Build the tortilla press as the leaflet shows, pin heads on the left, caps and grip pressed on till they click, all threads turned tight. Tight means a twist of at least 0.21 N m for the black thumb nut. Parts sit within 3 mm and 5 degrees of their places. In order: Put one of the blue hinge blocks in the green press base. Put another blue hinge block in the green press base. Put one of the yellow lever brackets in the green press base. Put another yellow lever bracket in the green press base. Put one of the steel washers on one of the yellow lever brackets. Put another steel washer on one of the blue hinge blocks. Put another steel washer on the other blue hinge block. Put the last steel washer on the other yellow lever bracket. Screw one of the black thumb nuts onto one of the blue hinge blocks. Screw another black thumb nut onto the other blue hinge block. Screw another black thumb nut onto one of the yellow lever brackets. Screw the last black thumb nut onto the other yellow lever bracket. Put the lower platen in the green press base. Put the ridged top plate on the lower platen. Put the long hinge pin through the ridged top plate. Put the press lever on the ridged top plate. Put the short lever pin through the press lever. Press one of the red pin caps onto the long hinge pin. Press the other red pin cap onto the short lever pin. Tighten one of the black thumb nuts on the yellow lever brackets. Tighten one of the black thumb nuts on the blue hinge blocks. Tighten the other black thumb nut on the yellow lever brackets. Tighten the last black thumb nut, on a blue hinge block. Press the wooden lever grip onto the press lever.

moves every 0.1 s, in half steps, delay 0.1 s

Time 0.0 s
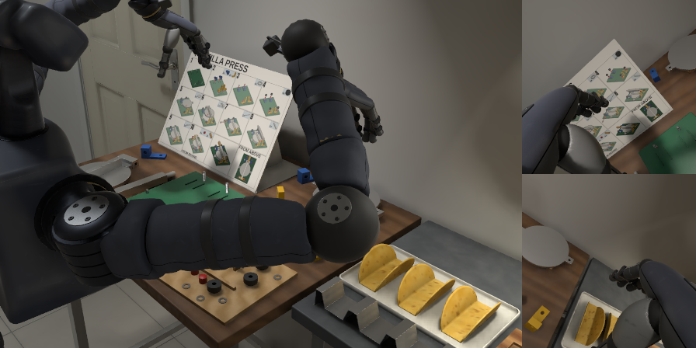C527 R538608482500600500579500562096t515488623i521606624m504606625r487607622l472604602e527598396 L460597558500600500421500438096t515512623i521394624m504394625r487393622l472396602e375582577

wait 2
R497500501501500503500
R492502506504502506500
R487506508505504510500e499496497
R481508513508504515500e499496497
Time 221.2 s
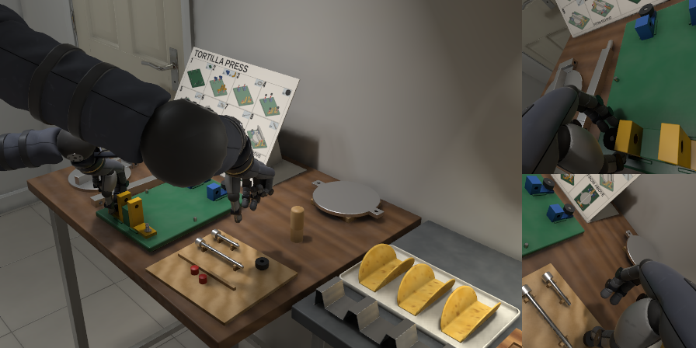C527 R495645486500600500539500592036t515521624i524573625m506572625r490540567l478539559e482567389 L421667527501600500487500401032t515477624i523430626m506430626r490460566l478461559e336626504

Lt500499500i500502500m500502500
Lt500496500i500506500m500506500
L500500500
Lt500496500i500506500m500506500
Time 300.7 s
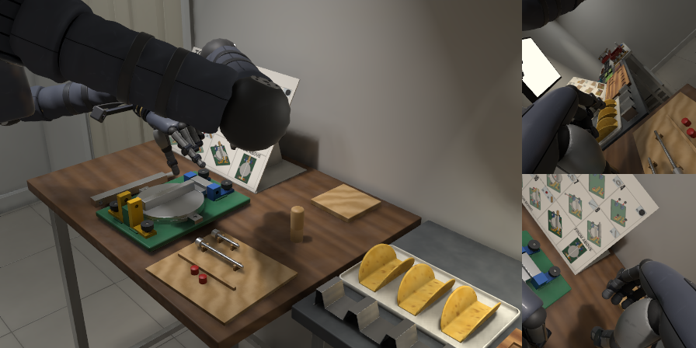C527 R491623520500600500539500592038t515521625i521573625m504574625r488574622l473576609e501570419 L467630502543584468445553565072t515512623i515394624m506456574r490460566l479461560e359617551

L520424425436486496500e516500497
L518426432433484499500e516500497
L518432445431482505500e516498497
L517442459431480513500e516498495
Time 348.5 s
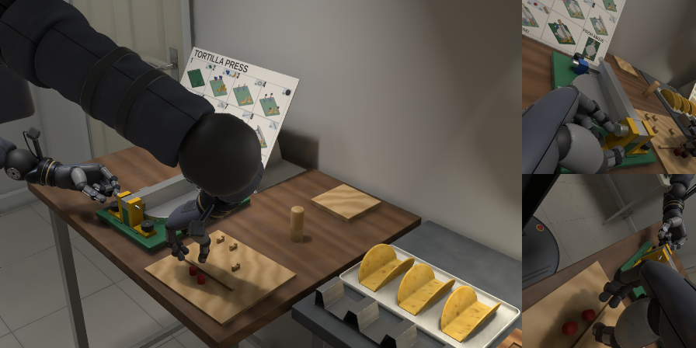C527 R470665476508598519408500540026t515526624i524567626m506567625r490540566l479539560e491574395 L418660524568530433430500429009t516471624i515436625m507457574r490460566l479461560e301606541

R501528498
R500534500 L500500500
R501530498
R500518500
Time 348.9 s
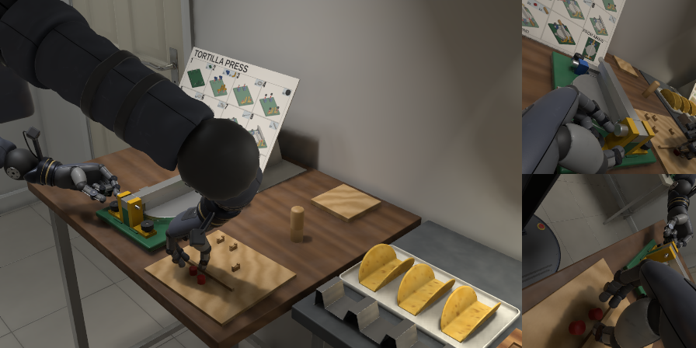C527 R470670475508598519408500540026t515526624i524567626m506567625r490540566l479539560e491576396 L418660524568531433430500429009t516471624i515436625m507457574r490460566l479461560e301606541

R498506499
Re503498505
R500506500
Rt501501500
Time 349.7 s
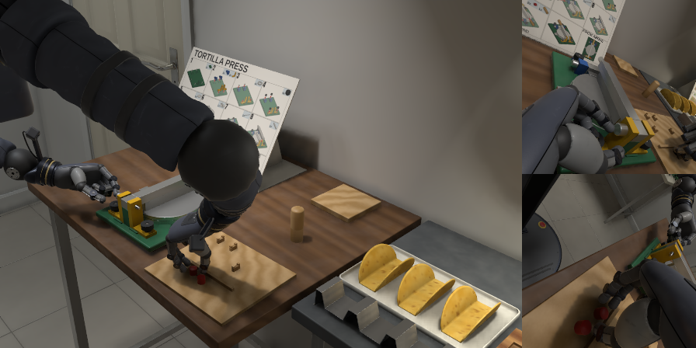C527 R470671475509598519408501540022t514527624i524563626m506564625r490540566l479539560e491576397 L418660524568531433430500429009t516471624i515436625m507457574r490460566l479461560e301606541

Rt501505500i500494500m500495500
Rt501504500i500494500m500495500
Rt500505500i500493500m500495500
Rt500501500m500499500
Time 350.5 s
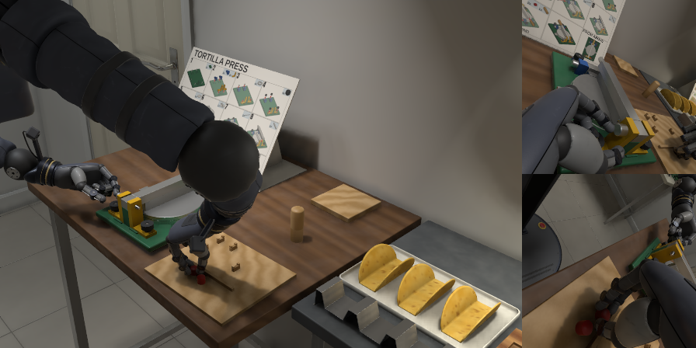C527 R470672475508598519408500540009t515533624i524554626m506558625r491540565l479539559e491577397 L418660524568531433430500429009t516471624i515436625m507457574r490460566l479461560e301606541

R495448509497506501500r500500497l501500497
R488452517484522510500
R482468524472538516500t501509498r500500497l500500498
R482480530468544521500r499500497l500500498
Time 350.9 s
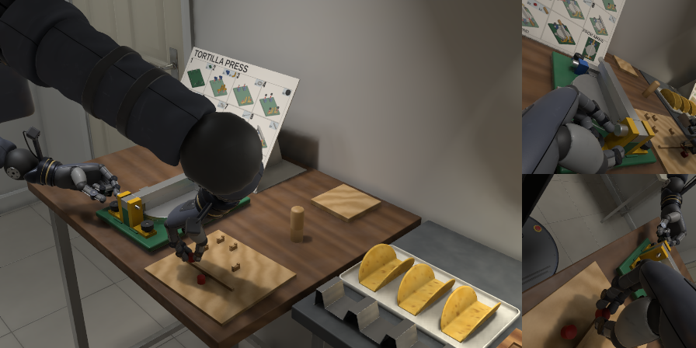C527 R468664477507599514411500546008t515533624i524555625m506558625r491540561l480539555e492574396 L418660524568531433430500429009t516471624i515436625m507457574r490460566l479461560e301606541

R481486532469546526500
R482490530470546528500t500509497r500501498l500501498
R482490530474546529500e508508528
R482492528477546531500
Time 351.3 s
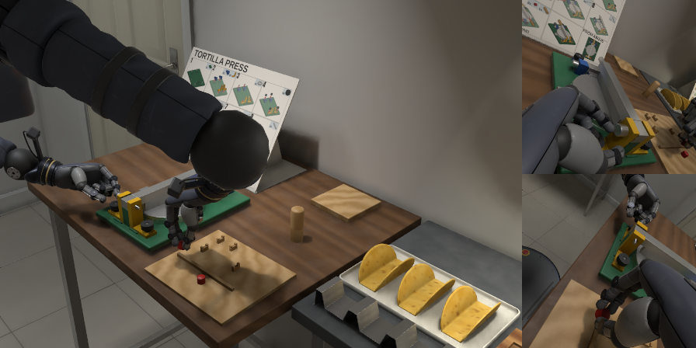C527 R464661482490599491431500573008t515533624i524555625m506558625r490540559l479539553e494576402 L418660525568531433430500429009t516471624i515436625m507457574r490460566l479461560e301606541

R483494526479546533500r499501499l500501499
R481496525482546536500
R483496526484548537500
R484498524488546536500r500501499l500501499
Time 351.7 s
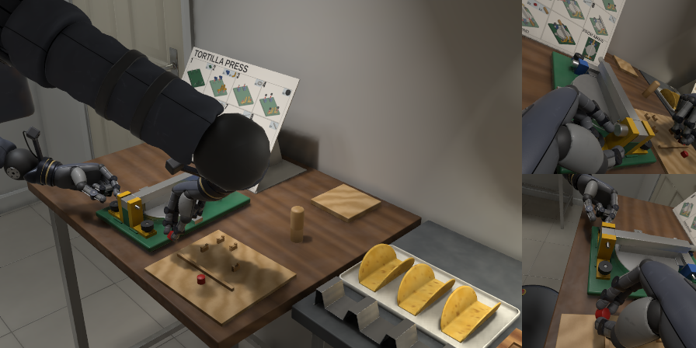C527 R459659488461591484460499592008t515533624i524555625m506558625r490541557l478541552e494578406 L418660524568531433430500429009t516471624i515436625m507457574r490460566l479461560e301606541

R482500524492546537500
R481500521496546539500
R481500521500546540500r500502499
R481502521502546539500
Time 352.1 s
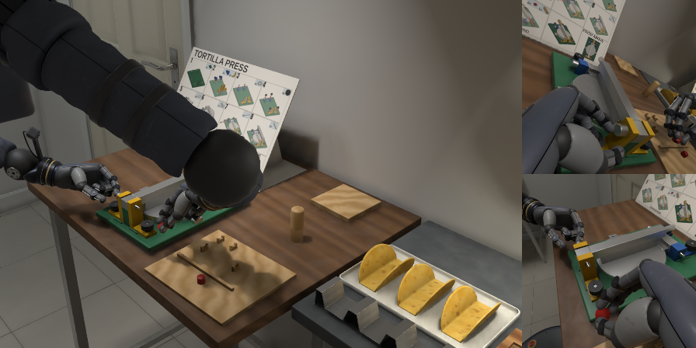C527 R454658494433574496494500600008t515533624i524555625m506558625r490542556l478542551e490583404 L418660524568531433430500429009t516471624i515436625m507457574r490460566l479461560e301606541

R479504518504546539500
R477506518508546539500t501510497i499495498
R477506520513546538500t501512496i499494498m499494497e418566461
R475506519515546537500t501513496e389578460
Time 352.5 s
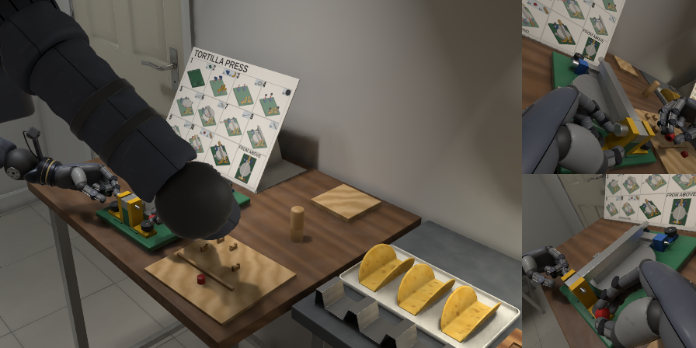C527 R449658499418552524528500596008t515533624i524555625m506558625r490543556l478542551e481592398 L418660524568531433430500429009t516471624i515436625m507457574r490460566l479461560e301606541

R476508515518546535500m500493497e364580464
R477510512520542530500e354572476
R480510510519538525500e358562491
R484512510515530520500e380544505
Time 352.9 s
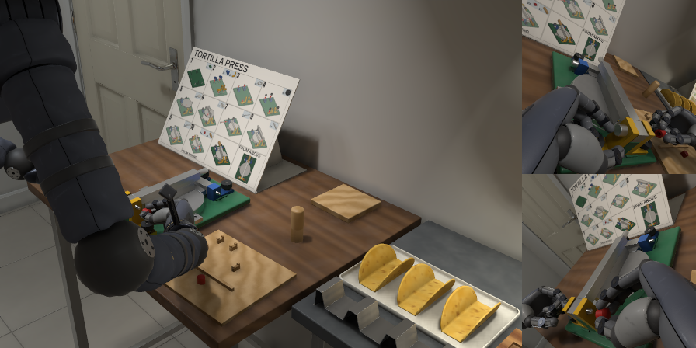C527 R445658504421526556558499582007t515534624i524554625m506558625r490543556l478542551e455608391 L418660524568531433430500429009t516471624i515436625m507457574r490460566l479461560e301606541

R489512507510520514500e412530513
R496508505506510506500e453516510
Re484506503
R500498500500500500500
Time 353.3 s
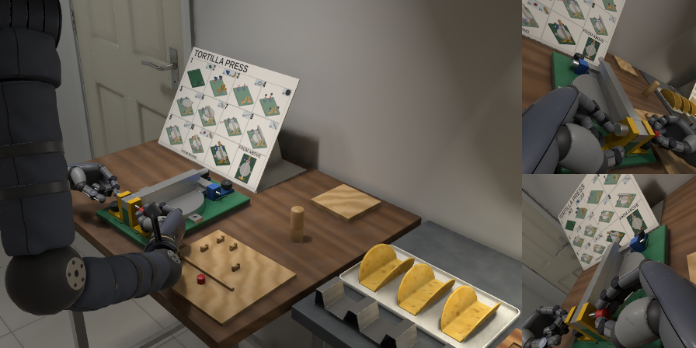C527 R442660506429512570570500571007t515534624i524554625m507558625r490543556l478542551e435615392 L418660524568531433430500429009t516471624i515436625m507457574r490460566l479461560e301606541

R500498500
hold
R499498504498500499500 L501500498
R496496505e496500501 L503502497
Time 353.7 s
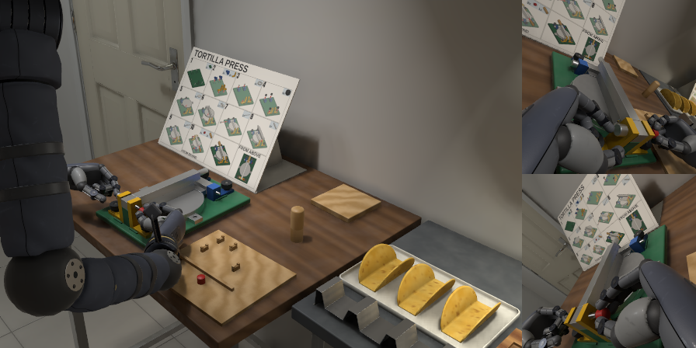C527 R443660506429512570570500571007t515534624i524554625m507558625r490543556l478542551e435616392 L418660524568531433430500429009t516471624i515436625m507457574r490460566l479461560e301606541

R496498505498498499500e491502503 L504500495
R496500505e488504505 L504500495
R497500503 L504500495
R494500504 L503500497
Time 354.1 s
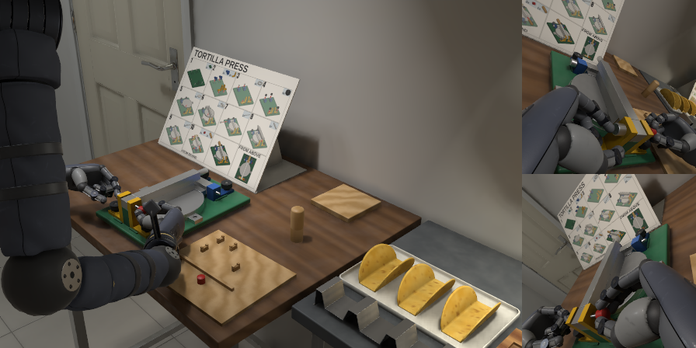C527 R442660507429514569570501572007t515534624i524554625m507558625r490543556l478542551e434616393 L419660524568531433430500429009t516471624i515436625m507457574r490460566l479461560e301606541

R494500504 L504500495
R494500506 L506500496
R493500508
R491500510 L506500494i500499501
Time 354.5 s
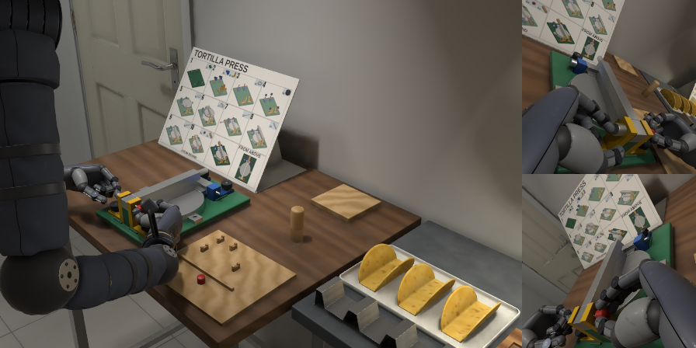C527 R440660508429514569570501572007t515534624i524554625m507558625r490543556l478542551e433616393 L419660524568531433430500429009t516471624i515436625m507457574r490460566l479461560e302607540

hold
hold
hold
R497500503t501510498i499497499m499494498 Li500497501
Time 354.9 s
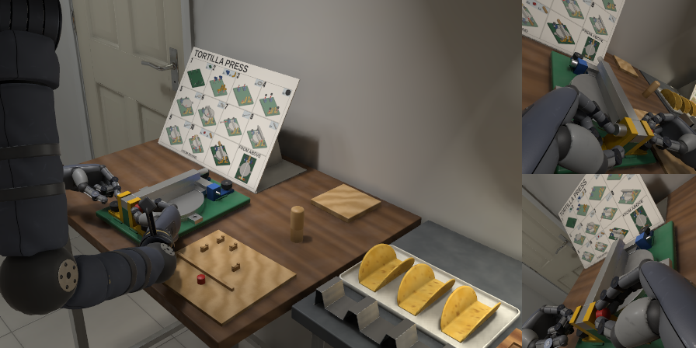C527 R440660509429514569570501572007t515534624i524554625m507557625r490543556l478542551e433617394 L419660524568531434430500428008t516471624i515437625m507457574r490460566l479461560e302607540

Rt500503499i500499499m500498499
Rt500499500i500501500m500501500
Rt500498500i500502500m501503500 Li499496501
Rt500497500i500504500m500504500
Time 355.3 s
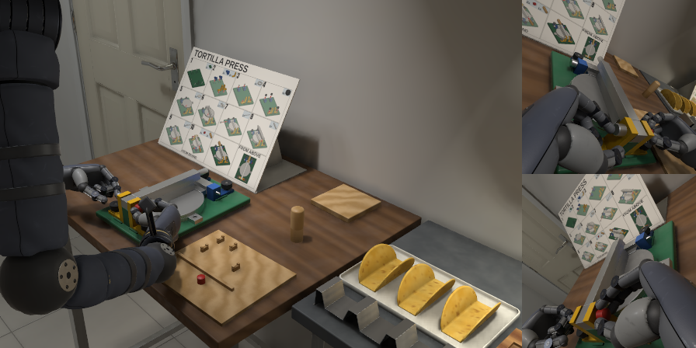C527 R439660509429514569570501572010t515532624i524555625m507558625r490543556l478542551e433617394 L419660524568531434430500428009t516471624i515437625m507457574r490460566l479461560e302607540

Rt500497500i500505500m500504500
Rt500497500i500505501
Rt500500499i500505501 Li499496501
Rt500501500i501505501
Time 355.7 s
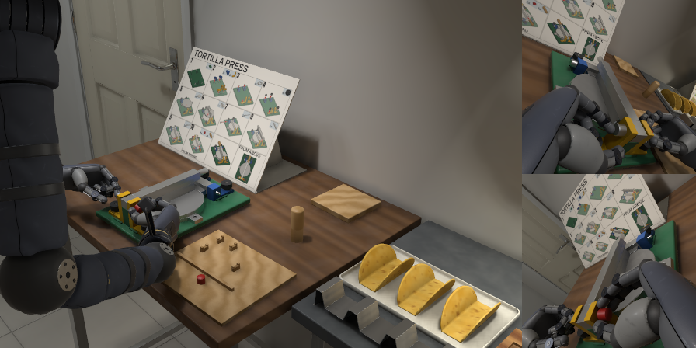C527 R439659510429514569570500572016t515529624i524557624m507563625r490543556l478542551e433617394 L419660524568531434430500428009t516471624i515437625m507457574r490460566l479461560e302607540

R506500496t500502500i501505501 L504500493i499495501
R509500492i501505501
R514500488i500505501m500501500r500499502l500499501 L504500495
R516500484t500499500i500503500r500498504l501498503
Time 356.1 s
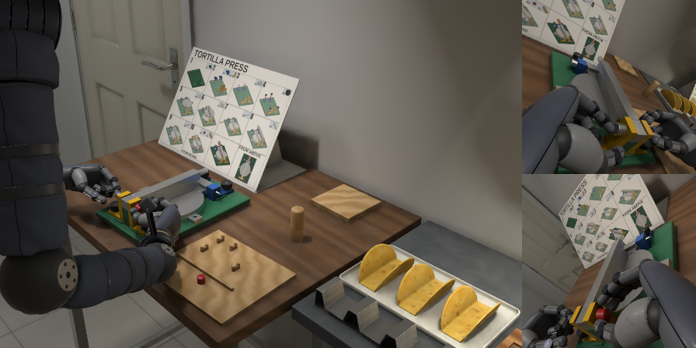C527 R440659509429514569570500572017t515530624i525562625m507563625r490543556l478542551e433617394 L419660524568531434430500429009t516471624i515435626m507457574r490460566l479461560e301607540

R512500483i499501500r500496505l501498506 L503500497
R505498485r500498506l500500504
R495496488r500500504l500499503 Li500497500
R489494490501502498500r500501503l500500502
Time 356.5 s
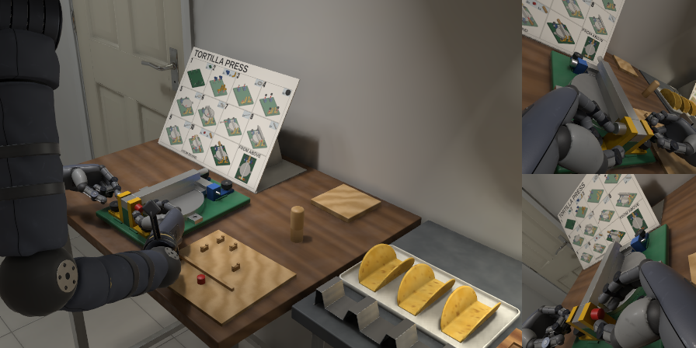C527 R442659506429514569570501572020t515529624i524564625m507564625r490540562l478540556e433616392 L419660524568531433430500429010t516471624i515435626m507457574r490460566l479461560e301606540

R489494490r500500502 Li500498500
R490496491r500500502l500500502
R495498496r500500502
hold
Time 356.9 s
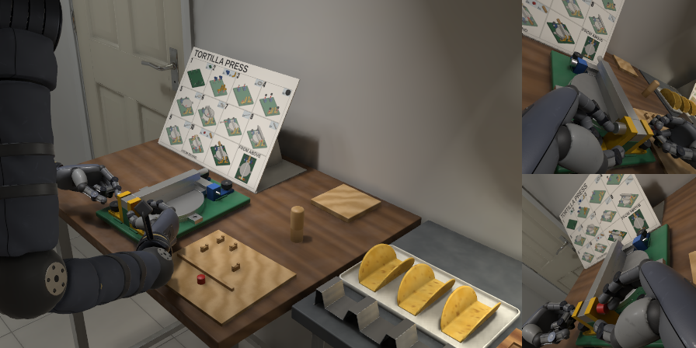C527 R439658504430514570570500571020t515529624i524564625m507564625r490540565l478540558e431615390 L419660524568531433430500429010t516471624i515434625m507457574r490460566l479461560e301606540

R500500500l501500501 Li500499500
hold
Rt500498500i500502500m500503500
R503500497 Li500500501
R505502497
R512508508501500503500
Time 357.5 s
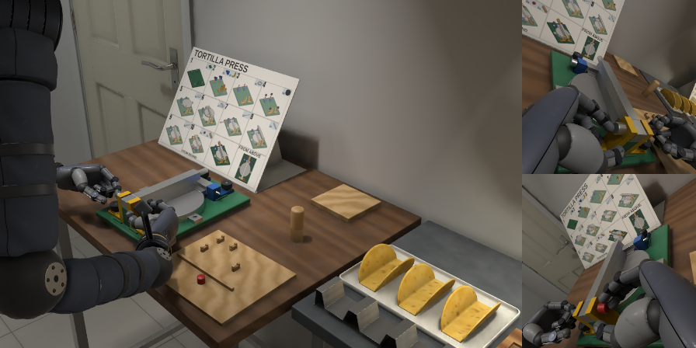C527 R439658504430514570570500571023t515528624i524565625m507566625r490541566l479539559e431614389 L419660524568531433430500429010t516471624i515435625m507457574r490460566l479461560e301607540

R517514518503500503500
R508512521
R494506517e506506513
R487500513e502502507
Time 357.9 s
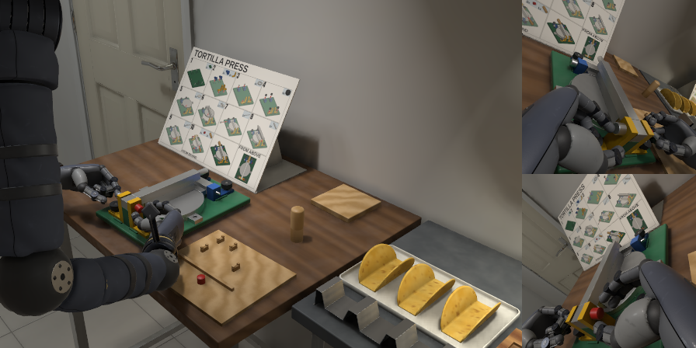C527 R442660507429512570570500571024t515528624i524566625m507567625r490541566l479539559e431617394 L419660524568531433430500429009t516471624i515436626m507457574r490460566l479461560e301606540

R489498509
Li499500499
hold
hold
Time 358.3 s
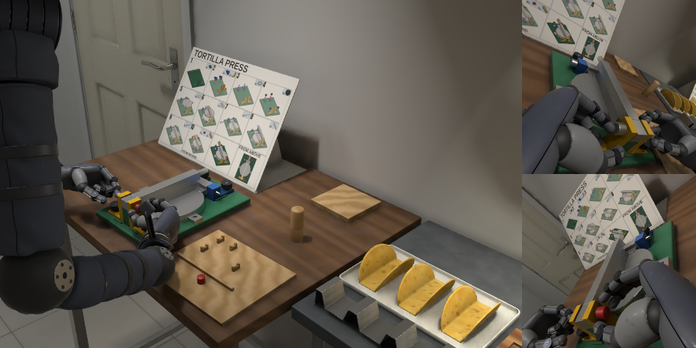C527 R439660509429512570570500571024t515528624i524566625m507567625r490541566l479539559e431617395 L419660524568531433430500429009t516471624i515435626m507457574r490460566l479461560e302606540

hold
hold
hold
hold
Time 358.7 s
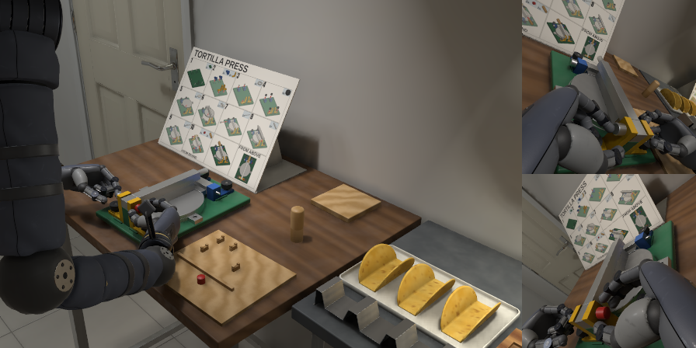C527 R439660509429512570570500571024t515528624i524566625m507567625r490541566l479539559e431617395 L419660524568531433430500429009t516471624i515436625m507457574r490460566l479461560e302606540

hold
Rt500504500i500495500m500495500
hold
Rt500504500i500494500m500495500 Li500500501
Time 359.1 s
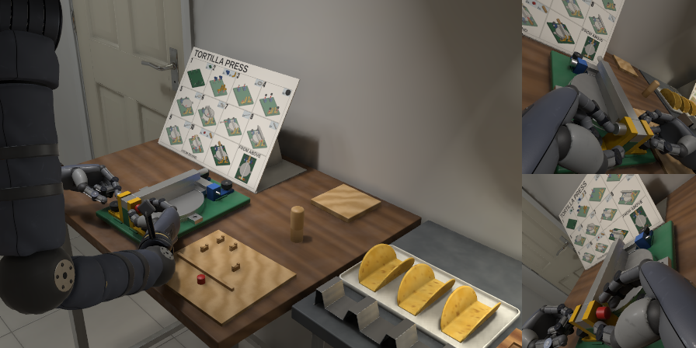C527 R439660509429512570570500571023t515528624i524565626m507566625r490541566l479539559e431617395 L419660524568531433430500429009t516471624i515436625m507457574r490460566l479461560e302606540

Rt500503500i500494500m500495500
Rt500503500i500494500m500495500
Rt500503501i500494500m500495500
Rt500499500i500498499m500499499
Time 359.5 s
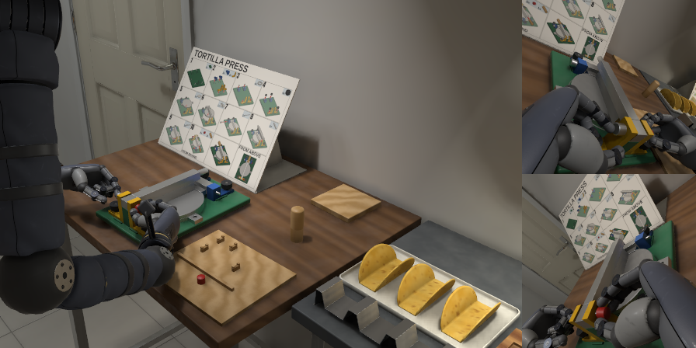C527 R439660509429512570570500571012t515532624i524558626m507559626r490541566l479539559e431617395 L419660524568531433430500429009t516471624i515436626m507457574r490460566l479461560e302606540

Rt501506498i499497498m499498498r500500499l500500499
Rt501512496i499495498m499496498r500500497l500500497
Rt502515495i499494498m499494498
Rt501513496r500500497
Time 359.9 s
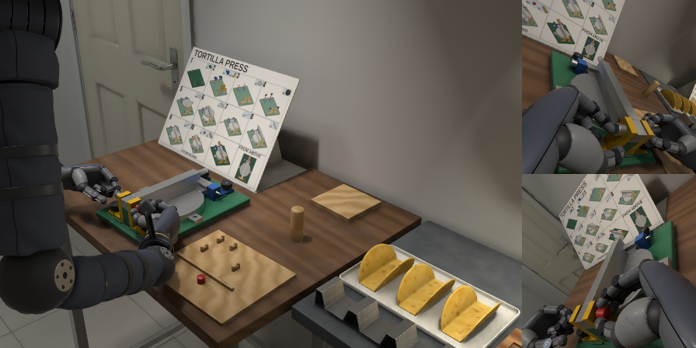C527 R439660509429512570570500571009t515533624i524557625m506558625r490541565l479539558e431617395 L419660524568531433430500429009t516471624i515436626m507457574r490460566l479461560e302606540

R506500496i498492497m500493497r500500497l501501498
R509500490l501501498 Li500499499
R512502489r500500497l501501498
R512500489r500500497l500500498
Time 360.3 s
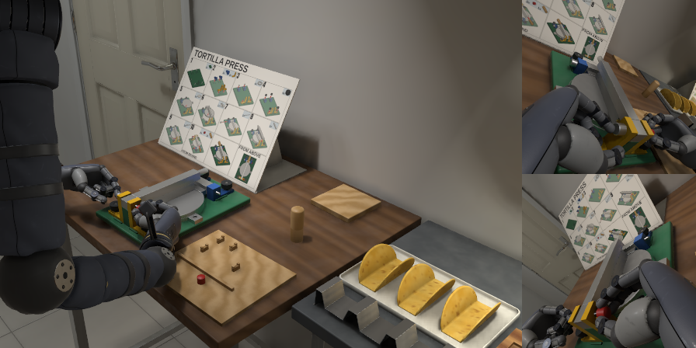C527 R440660508429512570570500571008t515534624i524556625m506558625r490541561l479540555e432617394 L419660524568531433430500429009t516471624i515436626m507457574r490460566l479461560e302606540

R512500489
R509500490r500501497l500500498
Li499500501
hold
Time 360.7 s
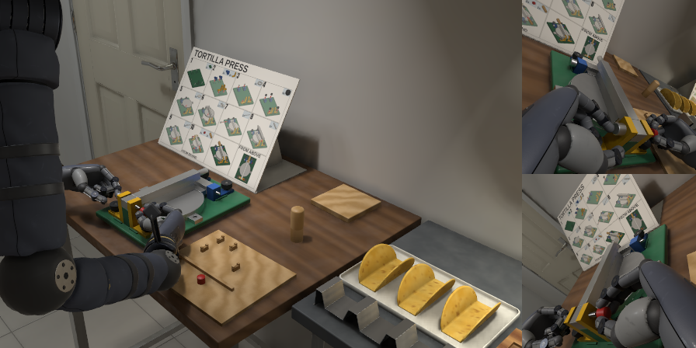C527 R442660506430512570570500571008t515534624i524556625m506558625r491541558l479540553e432616393 L419660524568531433430500429010t516471624i515435625m507457574r490460566l479461560e302606540

Rr499501499l500501499
hold
R506498502 L504492499
R522490516 L509470505
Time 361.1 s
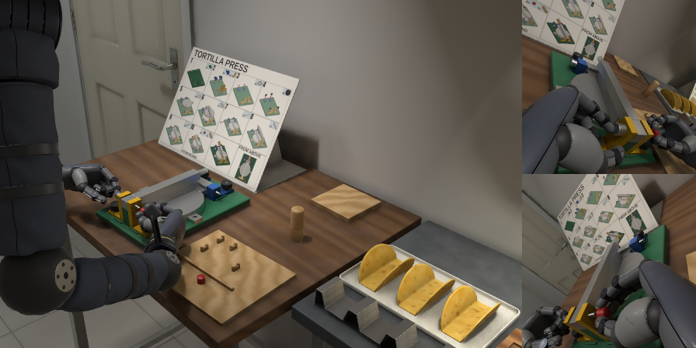C527 R443660506429512570570500571008t515534624i524556625m506558625r490542557l478541552e432616393 L419660524568531433430500429009t516471624i515436626m507457574r490460566l479461560e302606540

R544484533497498497500 L520456521
R567488551496498494500 L541470555
R580498564494500494500e574506551 L560492587i500500499
R585504570493500496500 L570508603
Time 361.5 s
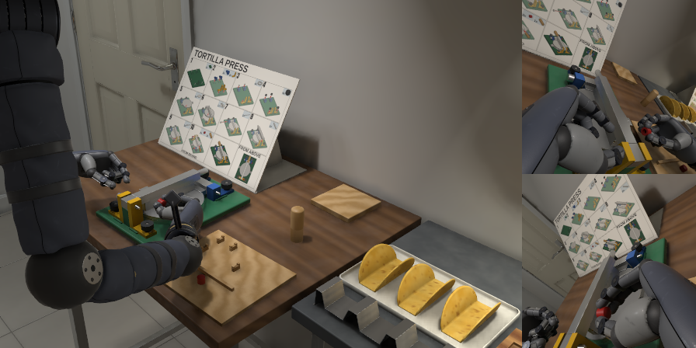C527 R453658514429516569570499572008t515534624i524556625m506558625r490542557l478542552e440617398 L425653531568531433430500429009t516471624i515435626m507457574r490460566l479461560e303605546

R585508568492500493500 L570516603500498500500e574504562
R581512566492500493500 L565524597e578504553
R577518561494500494500 L559530589e580504545
R570524556494500494500 L556538581e582506533
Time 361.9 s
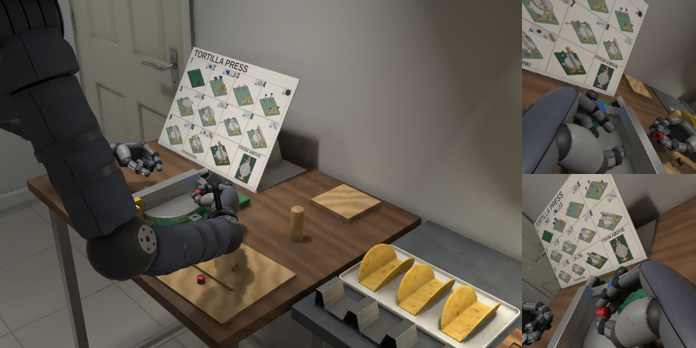C527 R471660529430522568569500572008t515534624i524556625m506558625r490542557l478542552e455618413 L440658553568530434430500428009t516471624i515436625m507457574r490460566l479461560e319606561

R558528548494500494500 L546544565i500500501
R540532532 L529544541
R522528516499500497500 L514538521
R507516504 L504520506
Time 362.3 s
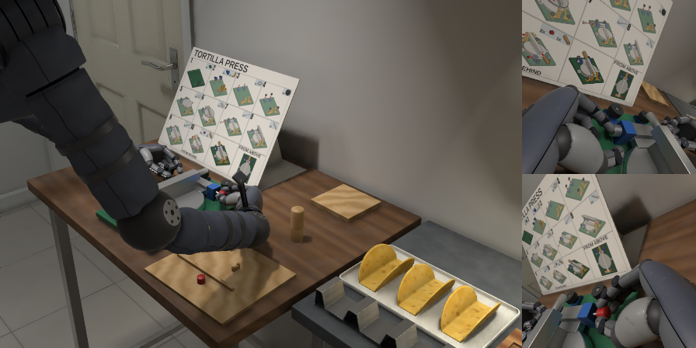C527 R482667537430526567569501572008t515534624i524556625m506558625r490542557l478542552e461617429 L448667565568530433430500428009t516471624i515435626m507457574r490460566l479461560e335607565

hold
hold
hold
L499500502
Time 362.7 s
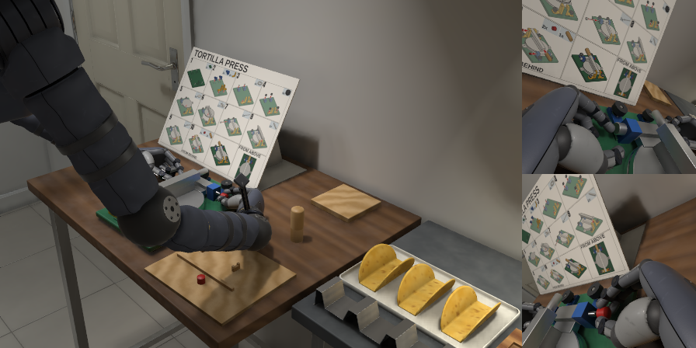C527 R483668538430527567569500572008t515534624i524556625m506558625r490542557l478542552e461617433 L448668565568531434430500428009t516471624i515436626m507457574r490460566l479461560e338608564

hold
L499500502
L499502502
hold
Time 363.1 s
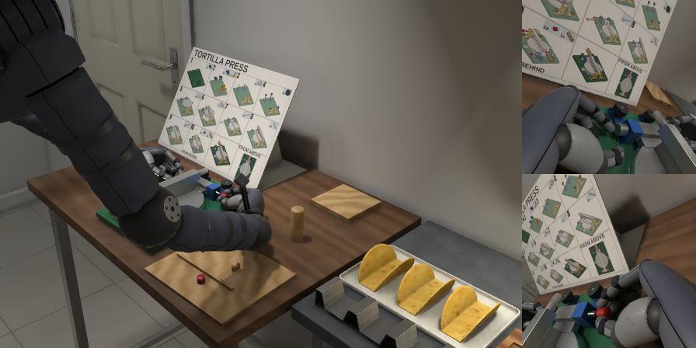C527 R483668538430527567569500572008t515534624i524556625m506558625r490542557l478542552e461617433 L448668566568531434430500428009t516471624i515436626m507457574r490460566l479461560e337608565

L500500500
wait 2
R497498501498500499500 L499498497
R497498503499502497500 L500498494
R496498505 L502498494499498502500
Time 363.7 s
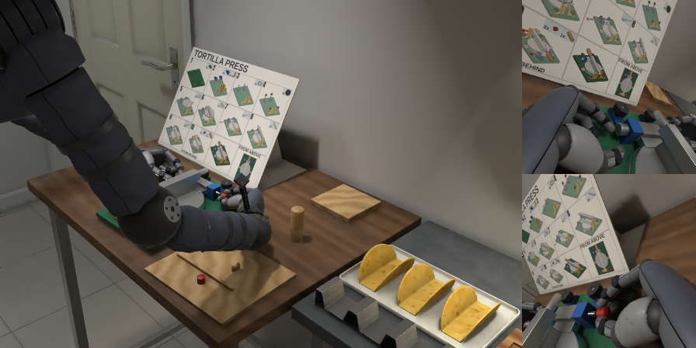C527 R483668538430527566569500572008t515534624i524556625m506558625r490542557l478542552e461617432 L448668566568531434430500428009t516471624i515436626m507457574r490460566l479461560e337608565

R494498504 L504498493
R494498504 L504500495500500500500
R496500505 L504500495
R496500505
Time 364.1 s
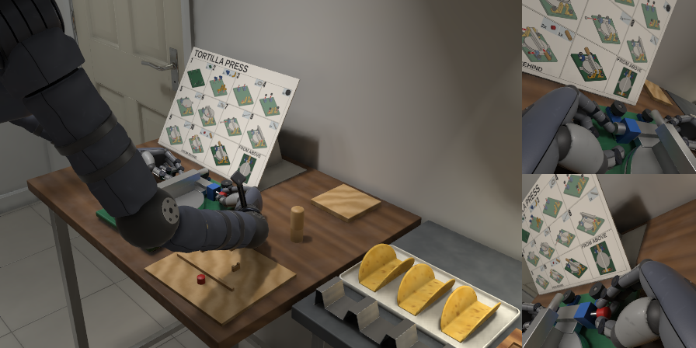C527 R482668539431528567570500572008t515534624i524556625m506558625r490542557l478542552e460617432 L449668565569531434431500428009t516471624i515436626m507457574r490460566l479461560e337609564

R494500506 L506500496
R491500508
R491500510 L504500493
R494500506
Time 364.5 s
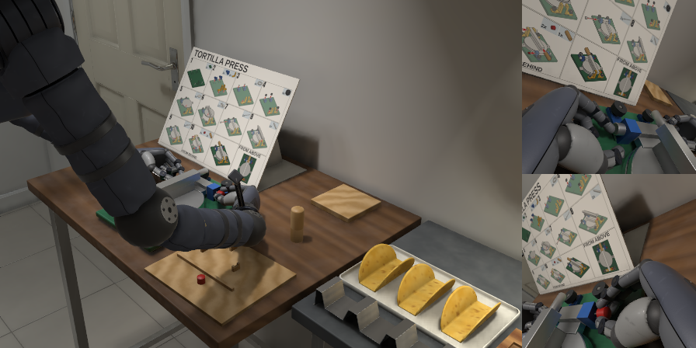C527 R480668540431528567570500572008t515534624i524556625m506558625r490542557l478542552e460618433 L449668565569531434431500428009t516471624i515437625m507457574r490460566l479461560e337609564

R492500504
hold
hold
Rt501509498i499496499m500496499r500501499 Li500498499
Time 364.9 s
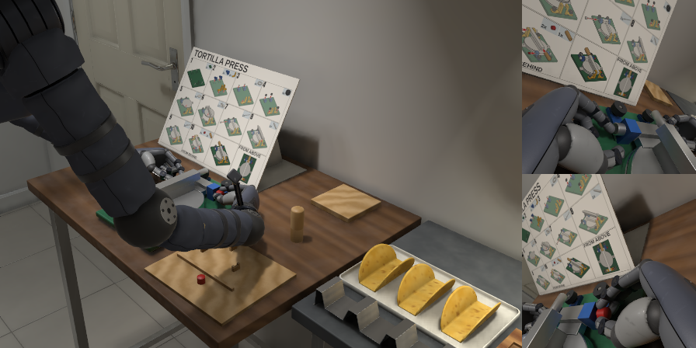C527 R480668541432528567570500571008t515534624i524555625m506558625r490542557l478542552e459618433 L449668565569531435431500427009t516471624i515437625m507457574r490460566l479461560e337609564

Rt500502500i500499500m500499500r500500499
Rt500499500i500501500m500501500r500499500
Rt500498500i500503500m500503500r500500501 Li499499501
Rt500497500i500504500m500504500
